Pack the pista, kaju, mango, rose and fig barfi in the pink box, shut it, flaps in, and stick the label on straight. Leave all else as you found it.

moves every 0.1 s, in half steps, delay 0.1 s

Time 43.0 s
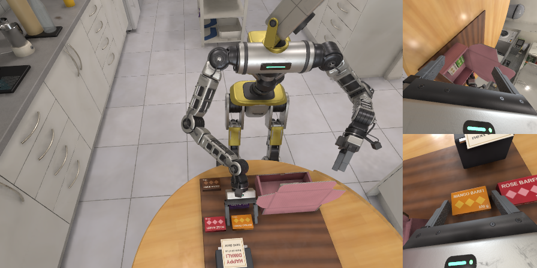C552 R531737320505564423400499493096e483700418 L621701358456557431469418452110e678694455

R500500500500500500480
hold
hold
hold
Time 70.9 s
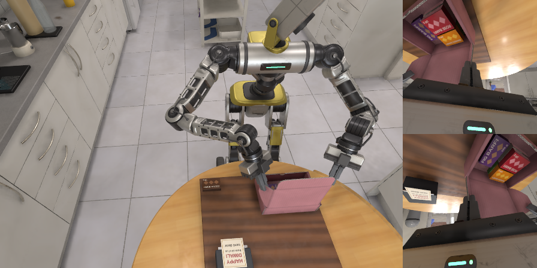C552 R550699339533581452579504562002e471672402 L608699344475581447587495451002e665691418

R511504512495532496500 L491502508493466504500
R511504512495530496500 L490502507492468503500
R511504512494530494500 L490504507492468503500
R511504512494530494500 L491504508491470504500
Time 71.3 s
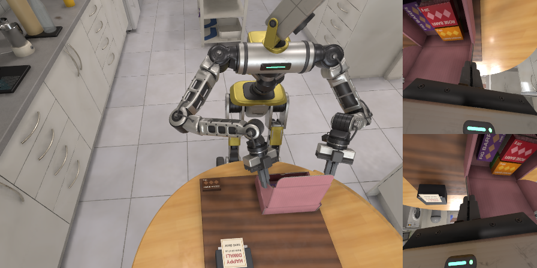C552 R551700342523577441591504541002e474675401 L606700346487578438596495473002e661695419

R511506512491528494500 L491504508491472504500
R510506510491528494500 L491506508489472505500
R509508513490526492500e522518500 L490506510487472506500
R509510513488524493500 L491508511486474505500
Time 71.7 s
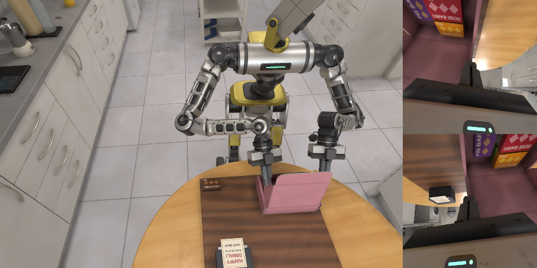C552 R553701344512572432598502520002e479680401 L604701348498572431600498495002e656699420

R507512514486522493500 L492510513483478504500
R507514517484520494500 L493512514481482503500
R504516517482514495500 L494514516481486503500
R502518518479508495500 L496516515479490502500
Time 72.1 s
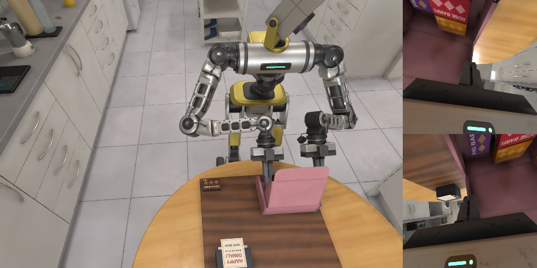C552 R554703347504562422600499504002e483684402 L602703351508562422599501511002e652704424

R502520518478504496500 L497518517477494501500
R500522517477502498500 L500520517476498500500
R500524517477500498500 L500520517476500497500
R498524516477498498500e487514521 L500520514476502497500
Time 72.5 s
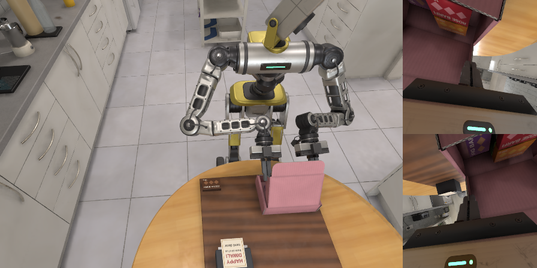C552 R555706350503546411600497501002e483690407 L602706354511546412599504514002e655707434

R497524514478498500500 L500520514478502496500e521498534
R499524513480498499500 L499518513479502497500e516498528
R500520510486498500500 L500514510484502498500
R500514507493498500500 L497510507492502498500
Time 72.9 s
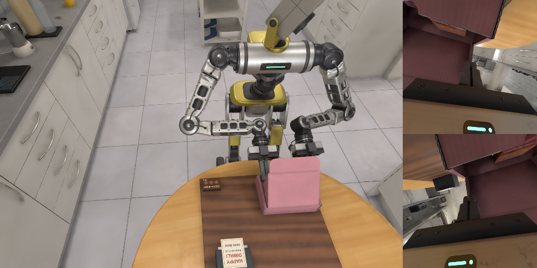C552 R554710353504530405600496503002e480693411 L602710357510530405599504512002e659707441

R501510504498498501500 L498504504
hold
hold
R500500500500500500500
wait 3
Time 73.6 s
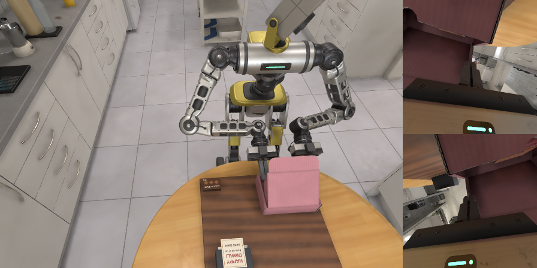C552 R554710354504526404600496504002e480694413 L602711358510527404599503511002e660707443

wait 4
R500500500500500500510
hold
hold
R499500506
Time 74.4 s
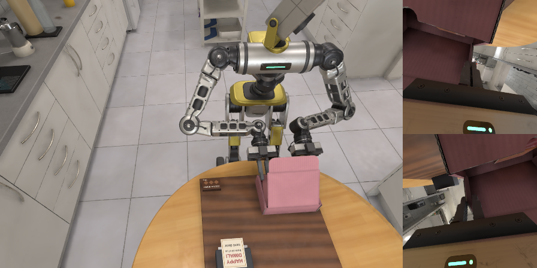C552 R554710354504527404600497503012e480694412 L602711358510527404599503511002e660707443

R499502513502500499500
R496496527503498501500
R494488541502496503522
R486484536505492511500
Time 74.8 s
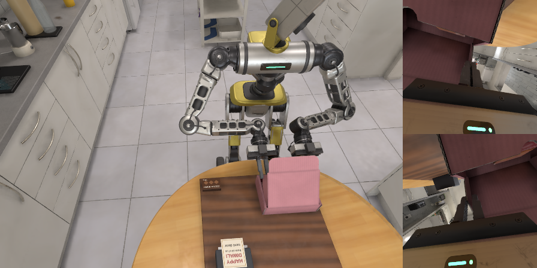C552 R554710357505528404600496504012e479694413 L602711358510527404599503511002e660707443

R477484516510484518500
R470484499511480524500
R467486494512478525500e444442492 L498500501500500500500
R468486492514476527500
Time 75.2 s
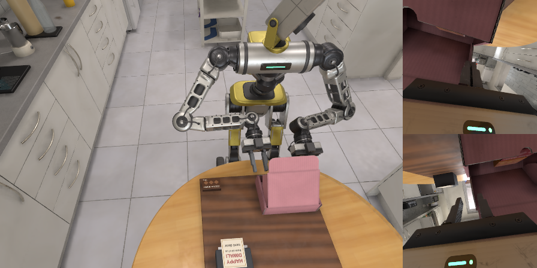C552 R550707361511534407599508514034e472689414 L602711358510527404599503511002e660707443

R469484490514476527500
R476482490514476527500
R488478486514476527500
R499476484514476527500
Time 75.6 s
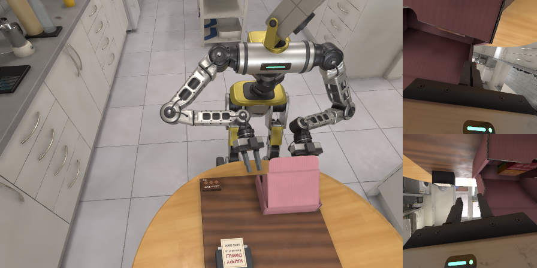C552 R544704359519546413591524533034e461677414 L602711358510527404599504511002e660707443

R503476483514476527500
R503476483514476527500
R503476483512476525500
R503476483512476525500
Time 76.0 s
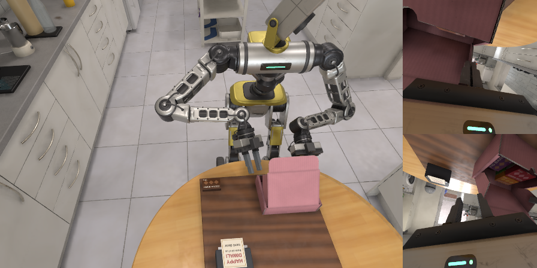C552 R544698356523559422577537551034e460666409 L602711358510527404599504511002e659707443

R503476483514476527500
R503476483514476527500e510448476
R502476484514476527500
R502474484514476527500
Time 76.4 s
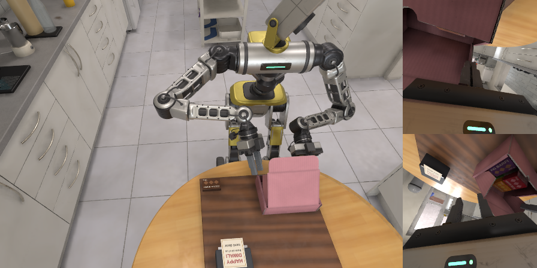C552 R544693352524570433559545567034e461656405 L602711358510527404599504511002e659707443

R502474484514476527500
R511478488514476527500
R524484493514476527500
R543490500515476526500
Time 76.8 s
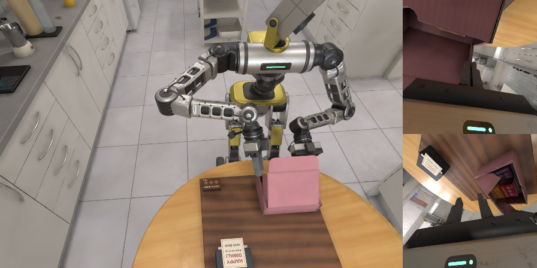C552 R545688349520581444536547580034e465647400 L602711358510527404599503511002e659707443

R557496505517476525500
R562500509518478526500
R564500510518478526500
R561500512516478523500
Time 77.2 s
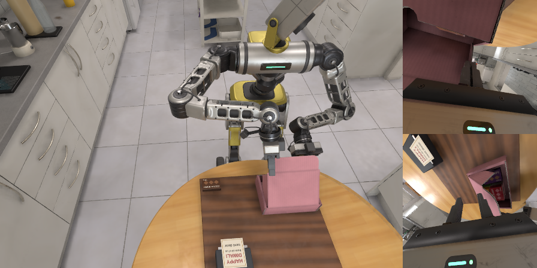C552 R556687350512590458513541590034e480642391 L602711358510527404599503511002e659707443

R555502513513480520500
R536508517508486516500
R517518522500492507500
R502524525491498501500
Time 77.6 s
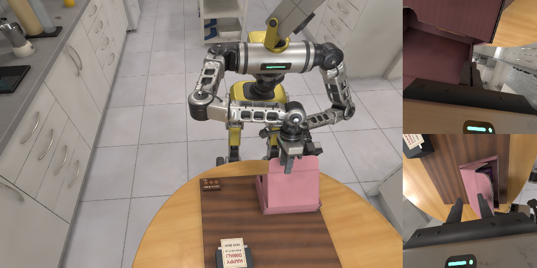C552 R568687352503595468494532595034e496640385 L602711358510527404599504511002e659707443

R498526526482500498500e489504502
R497532521474500498500
R497536517472500497500
R498538508473500496500
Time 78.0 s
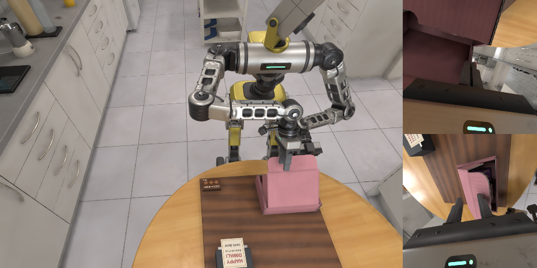C552 R568692357503590456493544590034e494640386 L602712358510528404599503511002e659707444

R499532503481500496500
R500522500489500498500
R500512500494500499500
hold
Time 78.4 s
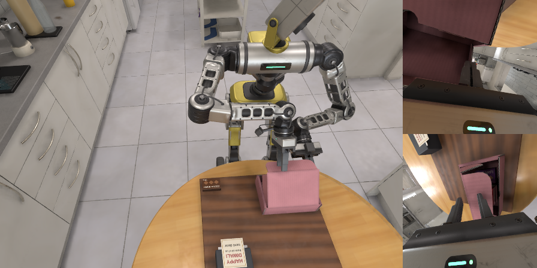C552 R568697358504582443493557582034e494643386 L602712358510528404599503511002e659707444

hold
L499496498500500500510
hold
hold
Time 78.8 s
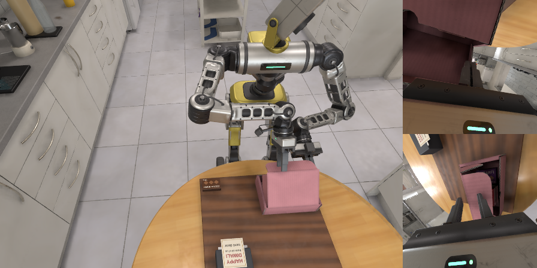C552 R568697358504582442493558581034e494644386 L602711358510528404599503511010e659707443

hold
hold
L500500507
L500496514
L504490531
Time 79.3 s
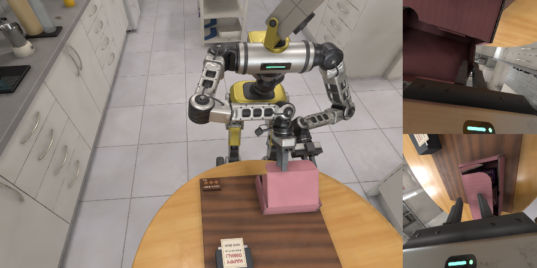C552 R568697359504582443493557582034e494644386 L602711358510528404599503511012e659707444

R501506497 L515484540500500500524
R499514498502500499500 L546476532
R499522498506500498500 L574472513e574448520
R499536496510502500500 L585466498500502500500e589428514
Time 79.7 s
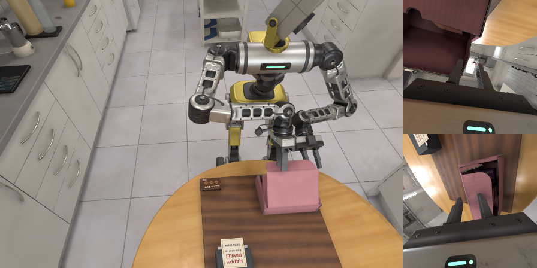C552 R568697359505582443493557582034e494644386 L606708365510528405599503511037e665705448

R498536489508502502500 L574478496503508498500e587418514
R498534487503500501500 L545488491505518497500
R499530481497500499500 L515498487507528496500
R499524481493500500500 L500504486508532494500
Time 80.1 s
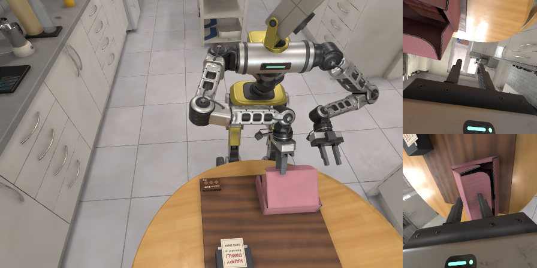C552 R568703359504585448493552585035e494647386 L620703365504529404600502504036e682689451

R499518484494502499500 L497504488510534493500
R499514484510502500500 L495506489510536493500
R499512484526500502500 L494506487510536493500
R499512488527500501500 L495506489510536493500
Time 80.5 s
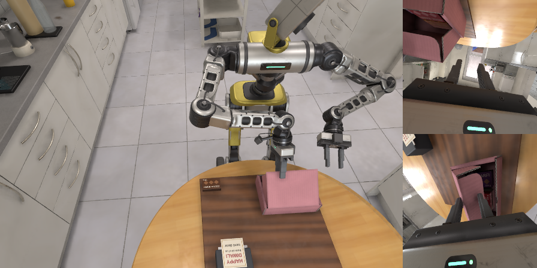C552 R568707356503586449493551586035e495649386 L620703362482536408598498479036e691674450

R498516494517500500500 L495506489510536493500
R498524501497500499500 L494508492512534492500
R497532509479500497497e497514502 L496506491512534492500
R496536512472500497500e497518502 L497506492510534493500
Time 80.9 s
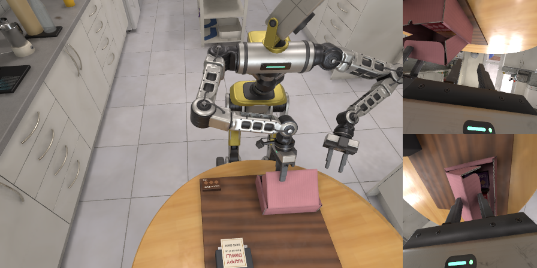C552 R568709356503591459493541591036e495650386 L619705360461544419589495455036e694663449

R496534512474500498500e501520502 L497504492509532496500
R496528512484500498500 L497506495509528496500
R497520514493502500500 L497504495507524496500
R497516514497502499505 L498502497505522497500
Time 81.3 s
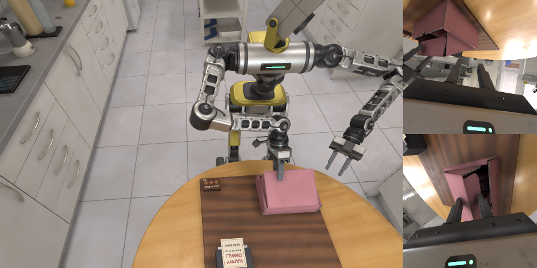C552 R568715359505582443493557582035e495653386 L618706358446551433576496435036e695656445

R496514519504500499500 L499504496507524496500
R495512525516500502500 L499504496508526494500
R498510526521500503500 L497504495507528496500
R498518523521500503500 L495504496508532494500
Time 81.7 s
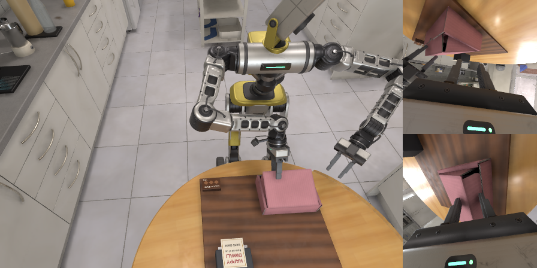C552 R568717362504584446494554584040e495655386 L618706357438556445564497423036e695655442

R500526517516500502500 L498502497508534494500
R498530511510500500500 L498500497507528496500
R500530507 L499502498505520497500
R499528503
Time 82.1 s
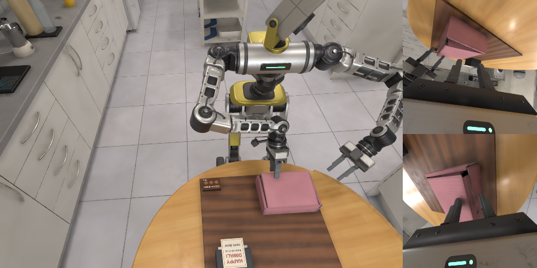C552 R567722366503590456493545589040e495657386 L618707356429561463546499411036e693658437

R499524503
R499516503 L500500500500500500500
R499512503
R500506500
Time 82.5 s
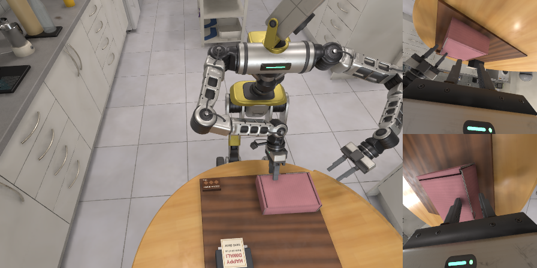C552 R567726366503590456493544589040e496659387 L618707356428562467542500409036e692658435

R500506500
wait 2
R500492500
R499478498
R492458488500500500500e491468497
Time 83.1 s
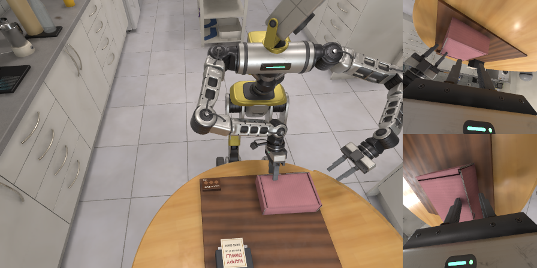C552 R567726367503590456493544589040e496659387 L618707356428562467542500409036e692658435

R482448476496500501508
R463458453489500498500
R447476432484500498500
R435488418480500499500
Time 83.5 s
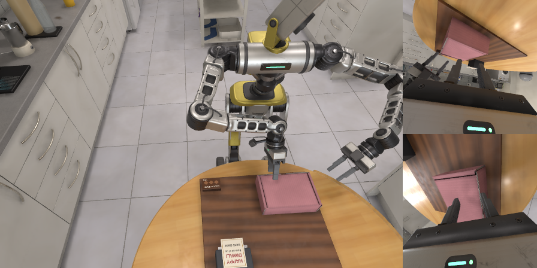C552 R563717361504588453494547588048e491653387 L618707356428562467542500409036e692658435

R432492413477500498500
R429494413479500497500
R428496411479500497500e451494524
R429496413477500498500
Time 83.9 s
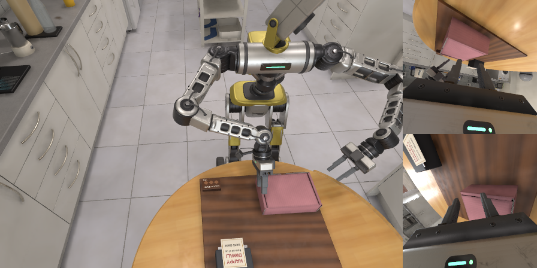C552 R549715344505580440494560580048e478652392 L618707356428562467542500409036e692658435

R431494412477500498500
R429494413479500497500
R429492413479500497500
R432492418480500499500
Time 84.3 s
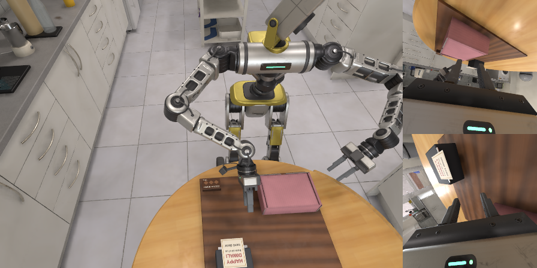C552 R533714325506569428495572569048e470652396 L618707356428562467542500409036e692658435

R440494425480502499500e492504506
R454496442484502498500e495504503 Le499492496
R471496464490500500500
R486498483
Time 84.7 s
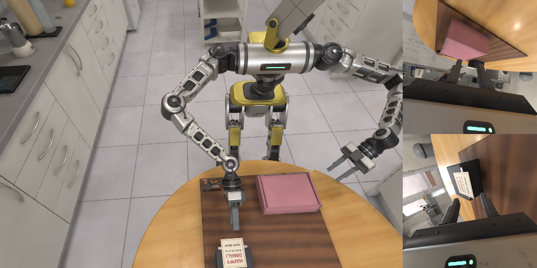C552 R521713309506559420496581559048e468653398 L618707356428562467542500409036e692658435

hold
hold
hold
R500508490
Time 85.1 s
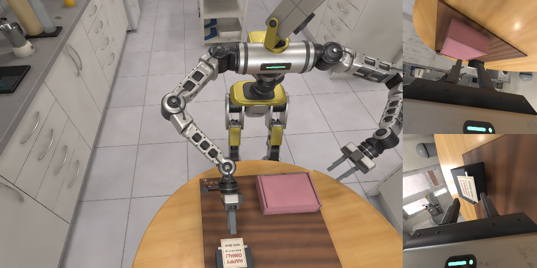C552 R519713307506558418496582557048e468654399 L618707356428562467542500409036e693657435

R499516477
R500524464
R499528460
R499522467
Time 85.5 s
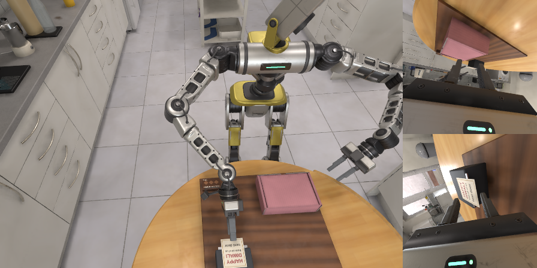C552 R519717301506558418496582557048e471656397 L618707356428562467542500409036e693657435

R500512478
R502506492
hold
hold
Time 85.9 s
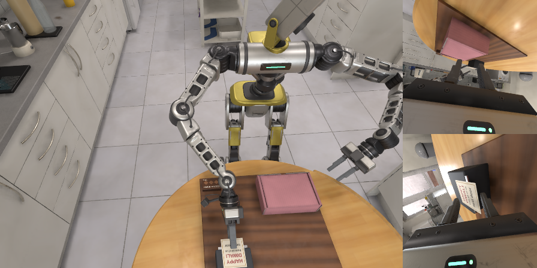C552 R519719297506558418496582557048e475658394 L618707356428562467542500409036e693657435

R500500500499502498460
R500500500499502498460
R500500500500500500466
hold
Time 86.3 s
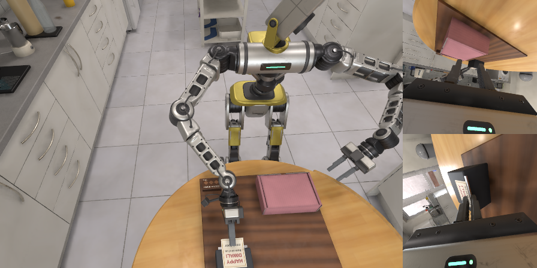C552 R519719298506557418497582557000e475658395 L618707356428562467542500409036e693657435

hold
hold
R499494498
R499486496
